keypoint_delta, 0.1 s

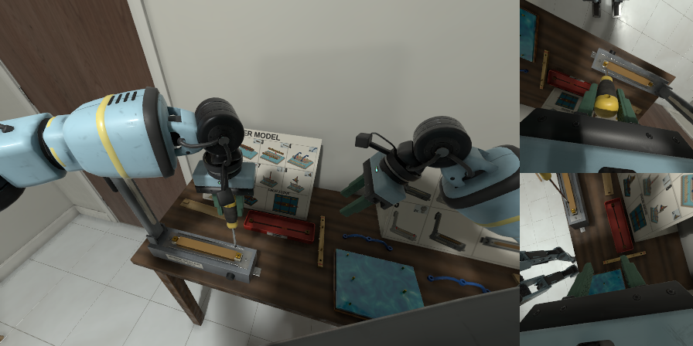R 205 371 325, -44 88 15, 30 -1 95, 50. L -66 368 299, 0 100 1, -100 0 7, 33. Base. Head -10 41. Camera 642, 0 66 75, 100 0 0

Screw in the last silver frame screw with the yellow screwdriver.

R500500500497500490503500509 L485499503530500491462500513 B500500500
